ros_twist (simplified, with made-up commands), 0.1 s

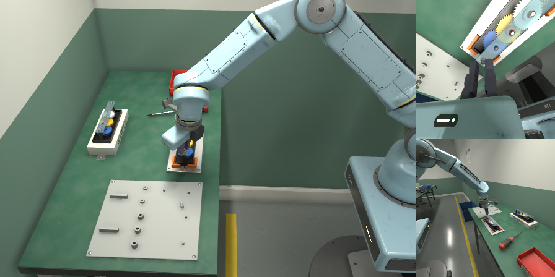R 649 -64 67, 13 -10 -99, -58 -81 1, 13. Base. Camera 555 698 741, 3 -76 -65, -100 -4 0

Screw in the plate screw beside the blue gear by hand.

twist: {linear: {x: 0.014, y: -0.001, z: -0.007}, angular: {x: 0.15, y: 0.41, z: 1.65}}
gripper: {position: 0.013}
cmd_vel: {linear: {x: 0.000, y: 0.000}, angular: {z: 0.00}}
